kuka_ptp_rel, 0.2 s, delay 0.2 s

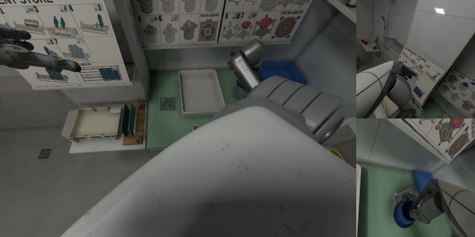R joints -17 39 27 107 8 -101 61, 260 -735 192, -19 5 -98, 5 -100 -6, 0, tips 17 40 134, 18 62 135, 7 48 68, -11 47 60. L joints 148 59 -99 144 -114 56 -4, 403 -21 634, 27 -76 -59, -94 -34 0, 104, tips 9 10 133, 25 -112 135, 7 -113 135, -11 -113 131. Torso joints 921. Base. Camera 101 -46 780, 35 -32 -88, -67 -74 0

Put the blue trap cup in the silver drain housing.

R: PTP_REL {A1 0.09, A2 0.60, A3 0.49, A4 -2.88, A5 0.48, A6 2.40, A7 -0.85}
L: PTP_REL {A1 -0.03, A2 0.04, A3 -0.03, A4 0.02, A5 -0.05, A6 -0.02, A7 0.00}
